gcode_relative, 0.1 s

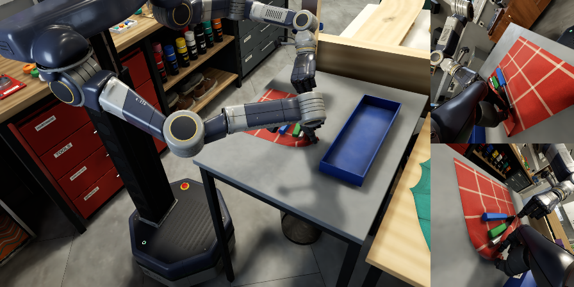R 581 122 15, 27 16 -95, -50 86 0, 5, tips 14 31 125, 16 60 126, 6 43 74, -9 40 66, -21 39 59. L 509 283 41, 32 -1 -95, 4 100 0, 0, tips 11 -39 125, 18 -52 126, 6 -45 64, -10 -42 57, -22 -42 51. Base. Camera 735 -605 691, -43 60 -68, 87 47 -13

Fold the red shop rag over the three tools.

T1 G91 G1 X-0.6 Y1.4 Z0.0 A0.0 B0.0 C0.0 S0.0
T1 M100 (index) 1.2 -1.5 0.0
